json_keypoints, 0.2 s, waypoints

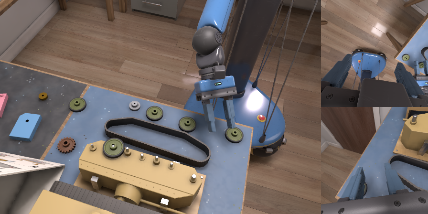R 547 -288 80, 78 17 -60, 21 -98 0, 43. L 638 0 325, 0 0 -100, 0 -100 0, 94. Base. Camera 950 -485 684, -61 5 -79, 4 100 4
{"right": {"points": [453.2, -308.2, 151.5, 540.6, -257.6, 79.6, 553.8, -319.1, 79.8]}, "left": {"points": [638.0, -0.1, 444.7, 637.9, -57.1, 324.6, 637.9, 56.9, 324.7]}, "base": [0.0, 0.0, 0.000]}

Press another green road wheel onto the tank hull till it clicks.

{"right": {"points": [442.3, -275.6, 132.6, 527.8, -221.0, 61.2, 543.5, -281.9, 61.2]}, "left": {"points": [637.7, 0.0, 444.7, 637.7, -57.0, 324.7, 637.7, 57.0, 324.7]}, "base": [0.0, -0.1, 0.000]}
